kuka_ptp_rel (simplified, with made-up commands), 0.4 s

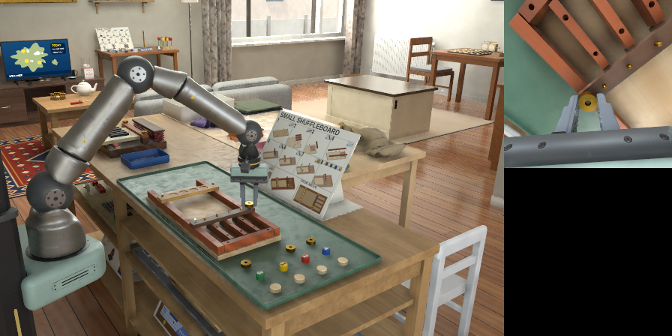R joints 17 36 -17 92 13 54 105, 530 -273 78, 0 0 -100, -59 80 0, 25. Torso joints 408. Base. Camera -558 -1156 693, 73 59 -34, 63 -78 0

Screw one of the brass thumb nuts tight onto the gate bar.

PTP_REL {A1 -7.67, A2 2.17, A3 -11.36, A4 -0.12, A5 8.38, A6 1.95, A7 40.15}
GRIP(0.0)
